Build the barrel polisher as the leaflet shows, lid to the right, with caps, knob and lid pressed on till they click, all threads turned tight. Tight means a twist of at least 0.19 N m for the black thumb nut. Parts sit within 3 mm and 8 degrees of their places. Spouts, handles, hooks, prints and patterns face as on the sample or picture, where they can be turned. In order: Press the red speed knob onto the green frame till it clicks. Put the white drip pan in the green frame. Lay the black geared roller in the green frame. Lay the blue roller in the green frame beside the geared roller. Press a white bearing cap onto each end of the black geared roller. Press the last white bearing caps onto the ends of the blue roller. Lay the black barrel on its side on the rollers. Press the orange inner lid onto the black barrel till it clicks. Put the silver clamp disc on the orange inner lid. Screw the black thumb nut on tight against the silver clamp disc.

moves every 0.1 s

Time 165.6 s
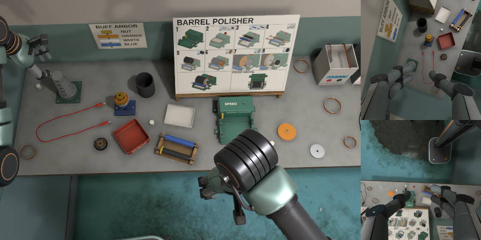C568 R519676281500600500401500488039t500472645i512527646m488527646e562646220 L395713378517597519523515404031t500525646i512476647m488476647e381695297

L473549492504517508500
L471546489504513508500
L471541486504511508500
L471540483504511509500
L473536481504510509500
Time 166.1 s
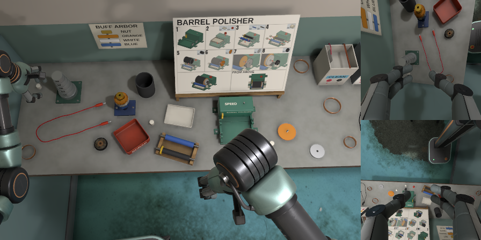C568 R519676281500600500401500488039t500472645i512527646m488527646e562646220 L380738372507597523494523403031t500525646i512476647m488476647e378720289

L473534479503509509500
L474532476502509509500
L475528475501508509500
L476523475502506509500
L478518475502505508500
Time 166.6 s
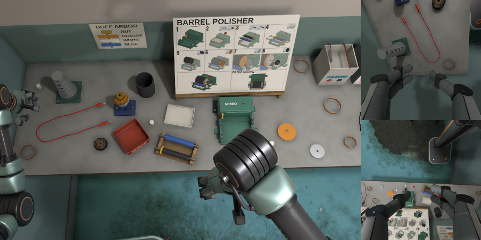C568 R519676281500600500401500488039t500472645i512527646m488527646e562646220 L366755360495596527475525406031t500525646i512476647m488476647e376738275

L480515475501504507500
L482513475501504507500
L483511477501503507500
L486508480501503506500
L488506482501503506500
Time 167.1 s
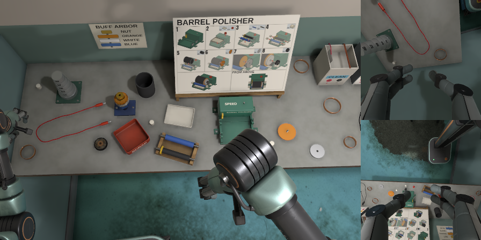C568 R519676281500600500401500488039t500472645i512527646m488527646e562646220 L357762348485594530465524409031t500525646i512476647m488476647e374749263

L490504484500502505500
L492503487500501503500
L494502490500501502500
L496501493500501502500
L498500496
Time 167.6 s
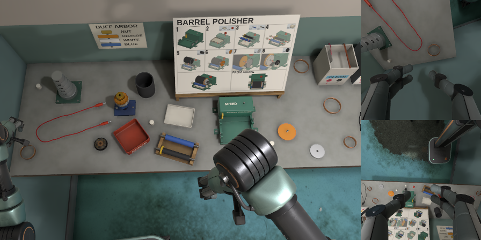C568 R519676281500600500401500488039t500472645i512527646m488527646e562646220 L353763342479593531461522410031t500525646i512476647m488476647e374752257

hold
hold
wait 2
L499499500
L499499501
hold
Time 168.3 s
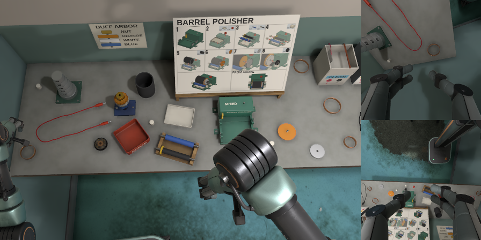C568 R519676281500600500401500488039t500472645i512527646m488527646e562646220 L353764342479593531461521410031t500525646i512476647m488476647e374752257

hold
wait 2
R498499498500499500500
R497500499500498501500
R496501500499497502500
R495501500499495503500 L500499499
